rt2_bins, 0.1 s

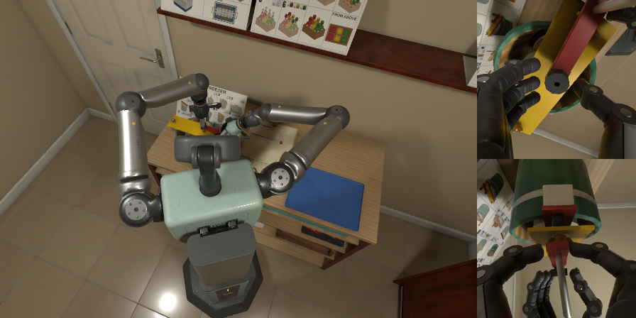R 508 -118 249, 34 61 -71, -87 49 0, 27, tips 0 -23 129, 23 102 129, 0 22 131, -23 102 129. L 553 -41 292, 3 -1 -100, -99 13 -3, 38, tips 0 29 145, 23 -27 146, 0 -27 146, -23 -27 146. Base. Camera -310 22 1327, 51 -15 -85, -24 -97 3

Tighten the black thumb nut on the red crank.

0 128 128 128 128 128 128 201 128 128 128 128 128 128 128 128 128 128 128 128 128 128 128 128 128 128 178 128 128 128 128 128 128 128 128 128 128 128 128 128 128 128
